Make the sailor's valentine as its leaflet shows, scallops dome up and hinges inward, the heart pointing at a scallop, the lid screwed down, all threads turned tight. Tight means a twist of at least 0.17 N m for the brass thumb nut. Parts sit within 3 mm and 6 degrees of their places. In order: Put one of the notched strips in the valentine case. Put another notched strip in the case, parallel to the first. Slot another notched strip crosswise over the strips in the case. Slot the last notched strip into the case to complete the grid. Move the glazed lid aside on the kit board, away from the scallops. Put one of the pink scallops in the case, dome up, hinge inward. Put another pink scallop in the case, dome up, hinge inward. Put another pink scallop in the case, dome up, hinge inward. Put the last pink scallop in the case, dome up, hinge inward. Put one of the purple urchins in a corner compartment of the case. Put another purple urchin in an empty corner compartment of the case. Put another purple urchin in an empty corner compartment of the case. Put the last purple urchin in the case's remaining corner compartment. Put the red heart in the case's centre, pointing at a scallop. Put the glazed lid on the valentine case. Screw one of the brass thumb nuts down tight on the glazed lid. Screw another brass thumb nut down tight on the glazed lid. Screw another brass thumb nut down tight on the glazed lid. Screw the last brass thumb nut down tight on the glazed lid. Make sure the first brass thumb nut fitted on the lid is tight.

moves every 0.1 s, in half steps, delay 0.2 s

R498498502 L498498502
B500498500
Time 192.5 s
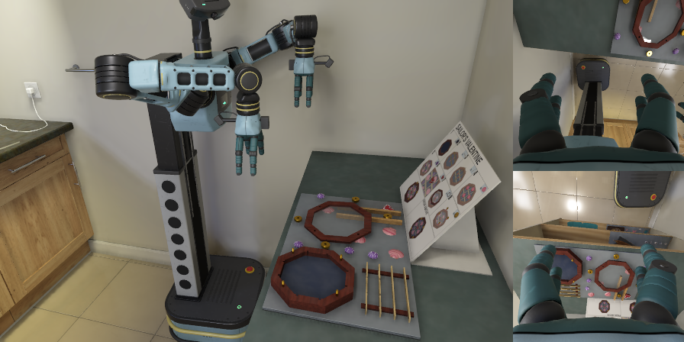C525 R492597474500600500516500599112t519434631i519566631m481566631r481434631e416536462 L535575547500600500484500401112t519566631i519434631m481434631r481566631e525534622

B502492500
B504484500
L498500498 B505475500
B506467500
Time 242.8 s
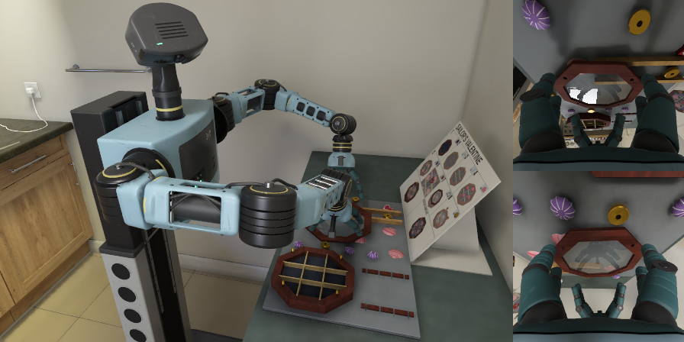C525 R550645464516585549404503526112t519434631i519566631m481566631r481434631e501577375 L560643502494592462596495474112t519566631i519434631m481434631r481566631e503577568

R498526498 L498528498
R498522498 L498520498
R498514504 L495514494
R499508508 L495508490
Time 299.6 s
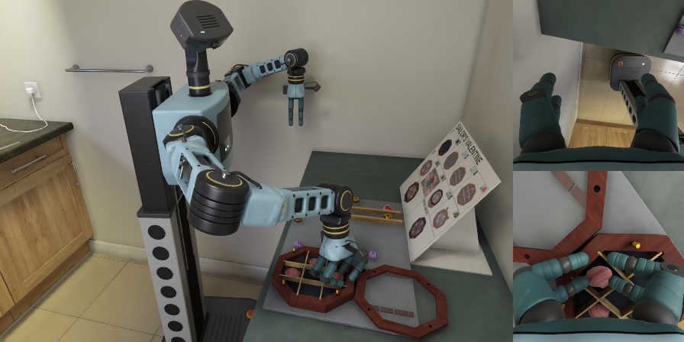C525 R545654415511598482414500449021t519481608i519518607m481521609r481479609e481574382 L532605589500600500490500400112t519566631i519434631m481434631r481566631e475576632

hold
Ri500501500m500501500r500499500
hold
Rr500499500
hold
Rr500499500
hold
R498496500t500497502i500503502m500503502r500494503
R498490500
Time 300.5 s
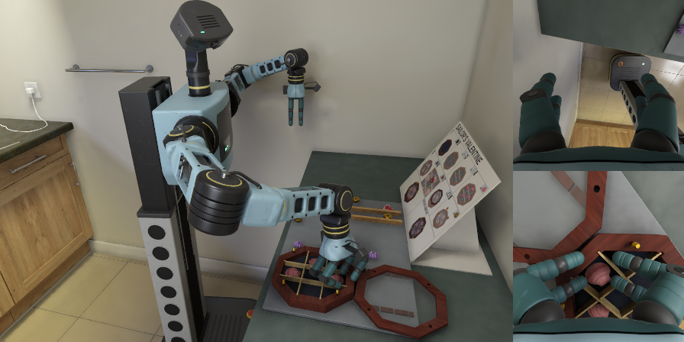C525 R545654415511598482414500449031t519476609i519524609m481524609r481477609e481574382 L532605589500600500490500400112t519566631i519434631m481434631r481566631e475576632

R498480502t500497502i500503502r500493504
R500468502
R501462512500490500500r500497501
R507464527502472502500r500500499
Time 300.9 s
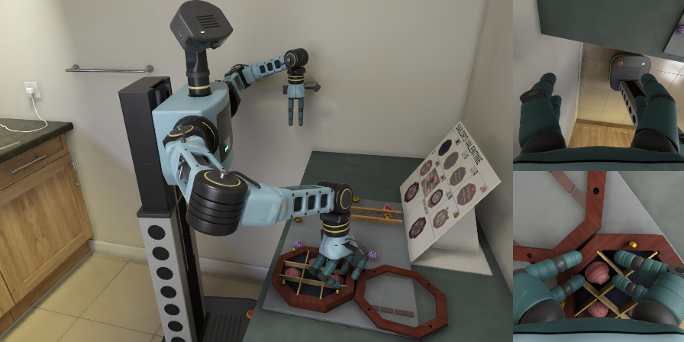C525 R545652415511598482414500449037t519473611i519526611m481526611r481472612e480574382 L532605588500600500490500400112t519566631i519434631m481434631r481566631e475576632

R512472555504446504500r500501499
R518480585504418504500r500501499
R521486608505396506500e555486525
R522490622505384506500e568482535
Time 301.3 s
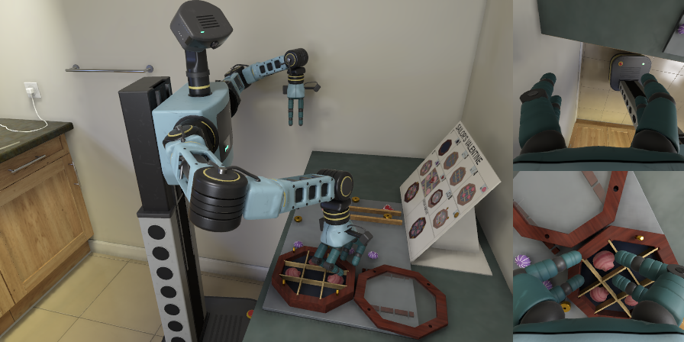C525 R546646421513598486426500433038t519473611i519527611m481526611r481473612e481573382 L532605589500600500491500400112t519566631i519434631m481434631r481566631e475576632

R519494629505378508500
R515496631503378508500
R511498632503378508500
R507498632501378508500
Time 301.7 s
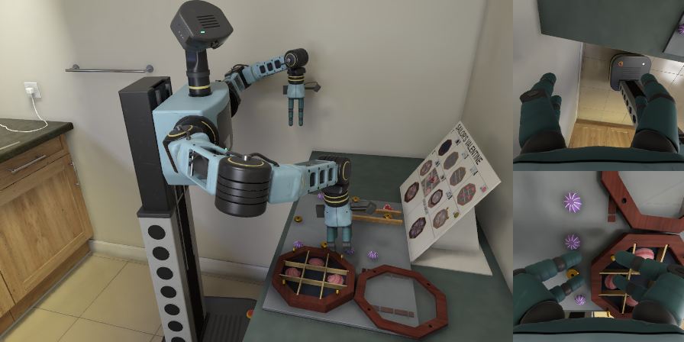C525 R550645442514599497485499401038t519473611i519527611m481526611r481473611e491570388 L532605589500600500490500400112t519566631i519434631m481434631r481566631e475576632

R505500628501376508500
R501502627499376506500e576500581
R498504625499376506500e571500585
R496506623496378504500
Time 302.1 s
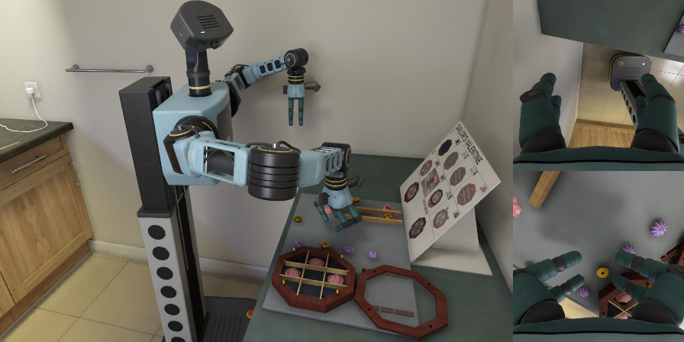C525 R551645465508600504555499417038t519473611i519527611m481526611r481473611e505570399 L532605589500600500490500400112t519566631i519434631m481434631r481566631e475576632

R494510619496378502500
R493512615494378501500
R491516609494380501500
R492520603494382499500
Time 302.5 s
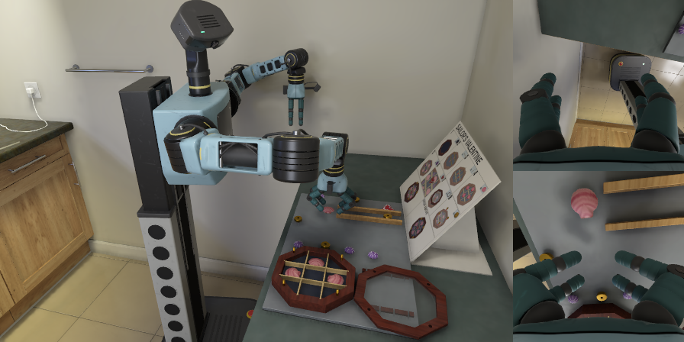C525 R550646486501600504597500475038t519473611i519527611m481526611r481473611e516570415 L532605589500600500490500400112t519566631i519434631m481434631r481566631e475576632

R493528591496394498500
R495534567498418496500
R494532541500448498500
R498522518500474498500
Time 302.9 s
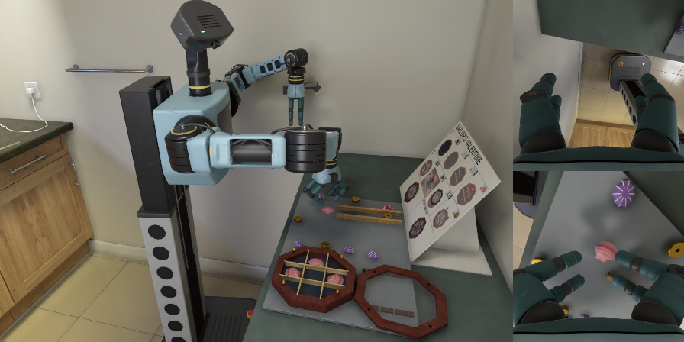C525 R549650504499600500591501542038t519473611i519527611m481526611r481473611e523574433 L532605589500600500491500400112t519566631i519434631m481434631r481566631e475576632

hold
hold
R498498498
hold
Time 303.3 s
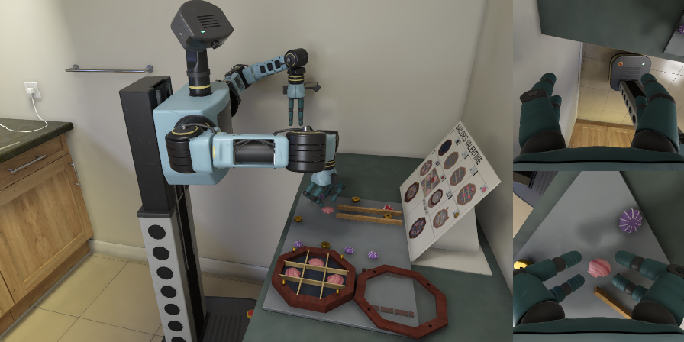C525 R548654508500600499582501557038t519473611i519527611m481526611r481473611e524577439 L532605589500600500490500400112t519566631i519434631m481434631r481566631e475576632

hold
hold
R498498496
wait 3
R502510496
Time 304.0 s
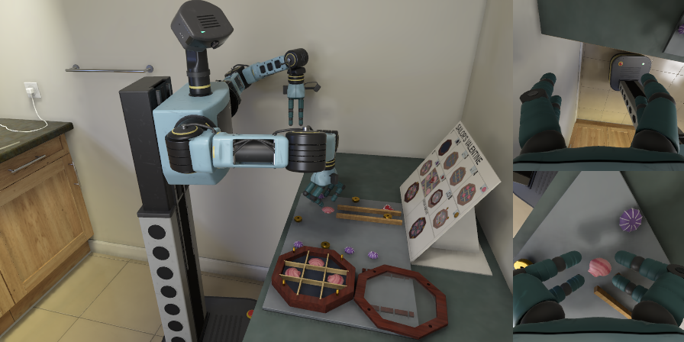C525 R548654507500600500583500556038t519473611i519527611m481526611r481473611e524577438 L532605589500600500490500400112t519566631i519434631m481434631r481566631e475576632

R503518494
R503526494
R502526496
R498522498
R498518498
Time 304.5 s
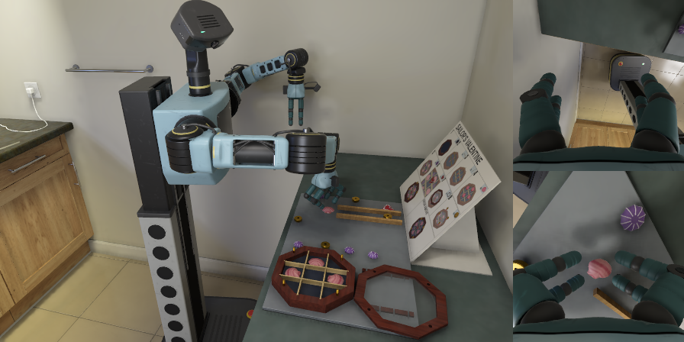C525 R549656507500600499583501556038t519473611i519527611m481526611r481473611e524578438 L532605589500600500491500400112t519566631i519434631m481434631r481566631e475576632

R498512498
hold
R498506496
Rm500501500
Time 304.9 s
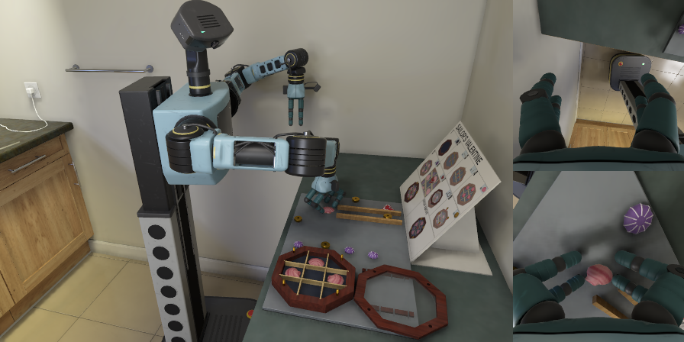C525 R549659507500600500583500556038t519473611i519527611m481526611r481473611e524580439 L532605589500600500490500400112t519566631i519434631m481434631r481566631e475576632

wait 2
Rt500504498i500496498m500496498r500504498
R500508498t500510498i500490498m500490498r500510498
Rt500510498i500490498r500510498
R498506498t500502498i500496498m500496498r500504498
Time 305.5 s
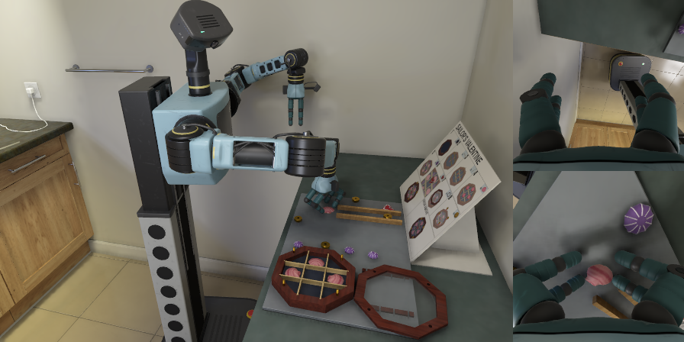C525 R549660507500600500583500556037t519474611i519526611m481526611r481474611e524580439 L532605589500600500491500400112t519566631i519434631m481434631r481566631e475576632

Rt500501498i500496497m500495497r500505497
Ri500498498
Rm500495498r500504498
hold
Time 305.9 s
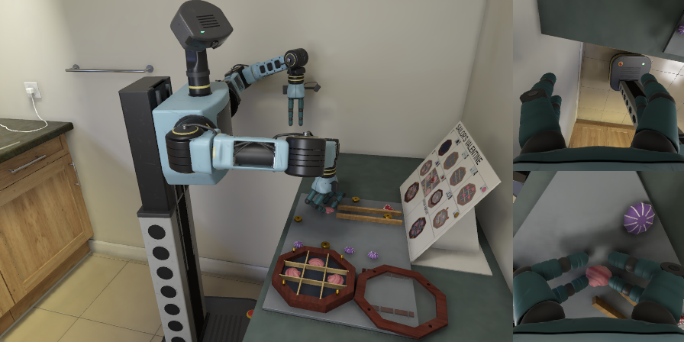C525 R549660507500600499583500556021t519481608i519518608m481521609r481479609e524580439 L532605589500600500490500400112t519566631i519434631m481434631r481566631e475576632

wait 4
R498496498
R498488498
R498480498
R498472496500502500500
R494464482502516500500
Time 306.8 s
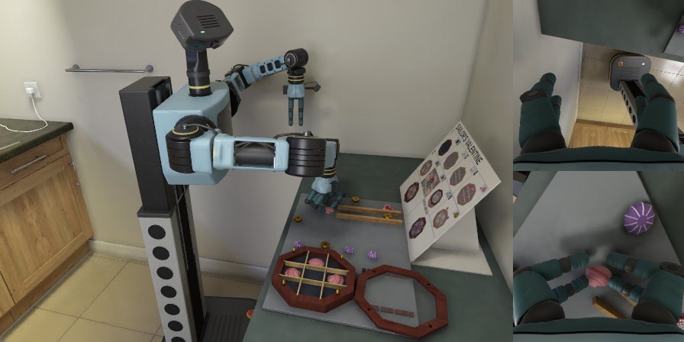C525 R549660507500600499583500556019t519482607i519517607m481521609r481479609e524580439 L532606589500600500491500400112t519566631i519434631m481434631r481566631e475576632

R491460467502536500500e494470462 Le500500500
R488460437504566502500
R485466413506592501500
R483474393506610503500
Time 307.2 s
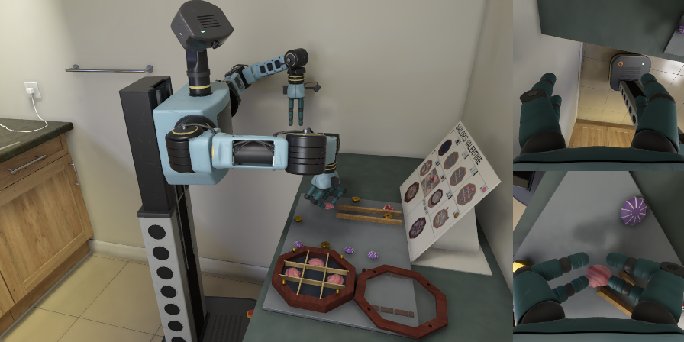C525 R549654504500600500587500549019t519482607i519517607m481520609r481479609e523577435 L532605589500600500490500400112t519566631i519434631m481434631r481566631e475576632

R483480385508616501500
R482484379506618501500
R480488377506618499500
R477492374506618497500e424490401
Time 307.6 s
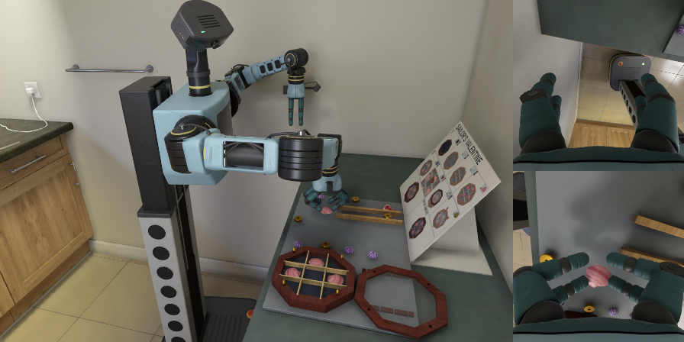C525 R547649488501600504600499492019t519482607i519517607m481520609r481479609e518572418 L532605589500600500490500400112t519566631i519434631m481434631r481566631e475576632

R477494374506618495500e414488406
R475496372504616496500
R473496370504614496500
R471498370502612496500
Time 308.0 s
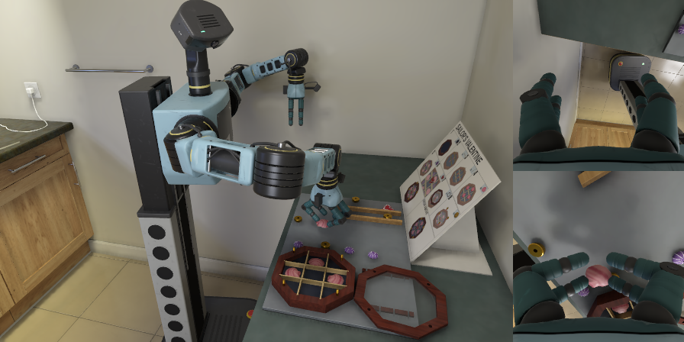C525 R544647467507600507571500430018t519482607i519517607m481520609r481479609e505570399 L532605589500600500491500400112t519566631i519434631m481434631r481566631e475576632

R467500371499612494500
R465500373497610494500
R463500375497610494500
R461502375495610494500
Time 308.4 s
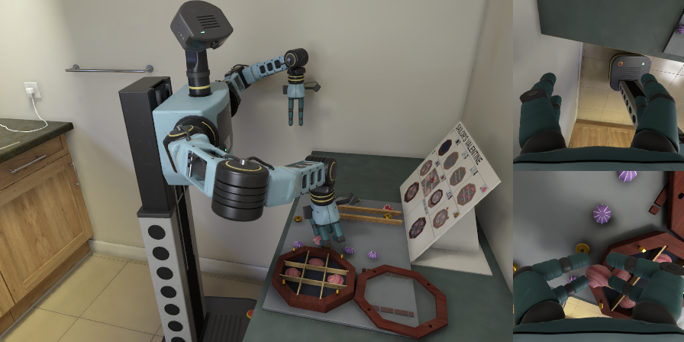C525 R541647445513599502512501401018t519482607i519517607m481520609r481479609e487572386 L532605589500600500491500400112t519566631i519434631m481434631r481566631e475576632

R458504378496608496500
R458506386494602497500
R460508397494592497500
R466510417494574499500
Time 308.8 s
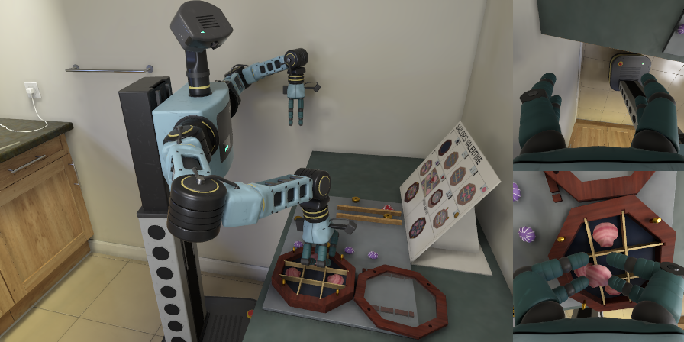C525 R535647423515599492449501414018t519482607i519517607m481520609r481479609e470576379 L532605589500600500491500400112t519566631i519434631m481434631r481566631e475576632

R472512438494556499500
R482510464496534500500
hold
hold
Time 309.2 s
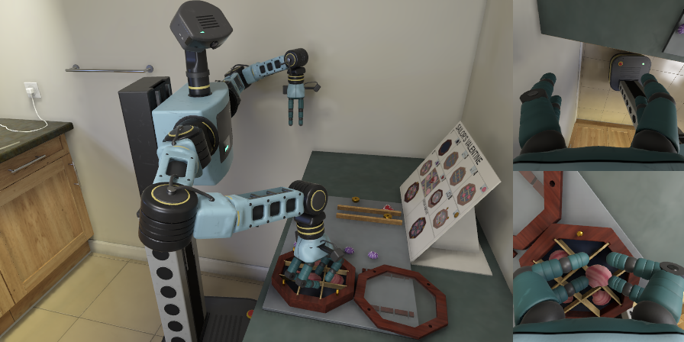C525 R529649408511598484415501447018t519482607i519517607m481520609r481479609e459578378 L532605589500600500491500400112t519566631i519434631m481434631r481566631e475576632

hold
hold
hold
hold
hold
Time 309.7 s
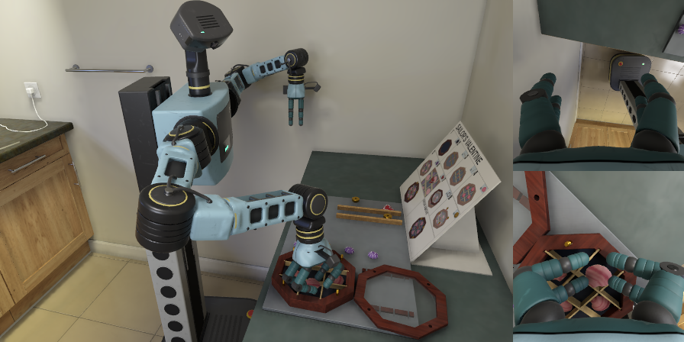C525 R528649406510598482412500453018t519482607i519517607m481520609r481479609e459578378 L532605589500600500490500400112t519566631i519434631m481434631r481566631e475576632

R500500502
hold
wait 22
R496508500
R496518500
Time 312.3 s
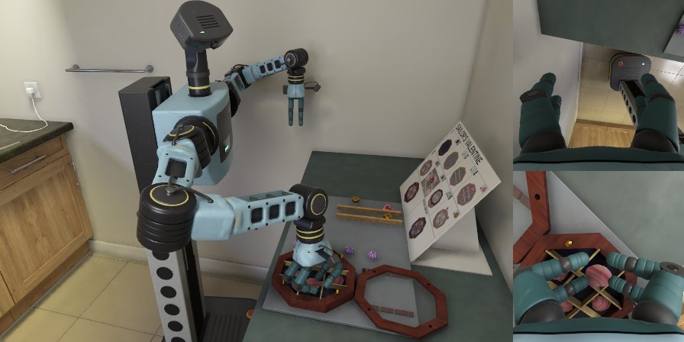C525 R528650406510598482412500453018t519482607i519517607m481520609r481479609e459578378 L532605589500600500490500400112t519566631i519434631m481434631r481566631e475576632

R496522500
R496518500
R498512500
R498508500
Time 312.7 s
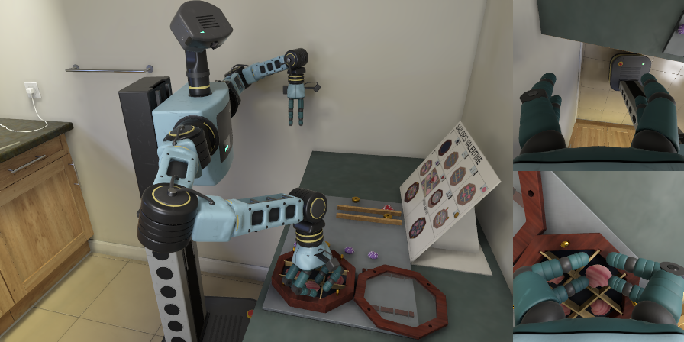C525 R528652406509598482412500453018t519482607i519517607m481520609r481479609e459578378 L532605589500600500490500400112t519566631i519434631m481434631r481566631e475576632

hold
R498502500
hold
hold
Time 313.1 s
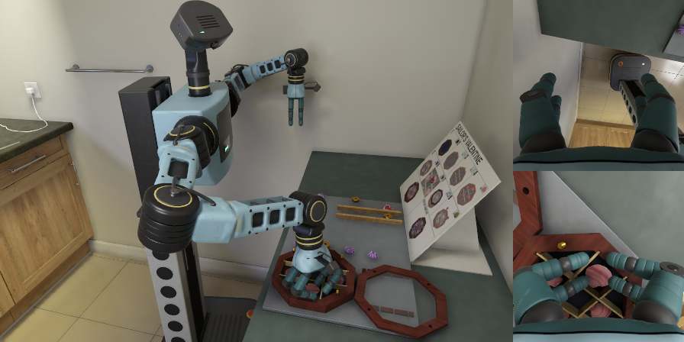C525 R528654406510598482412500453018t519482607i519517607m481520609r481479609e460578378 L532605589500600500490500400112t519566631i519434631m481434631r481566631e475576632

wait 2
Rt500499500m500496498
Rt500498501i500503501m500499499r500502499
Rt500496501i500505502m500502500r500499500
Rt500495501i500506502m500503500r500498500
Rr500497501
Rt500498501i500503501
Rr500499500
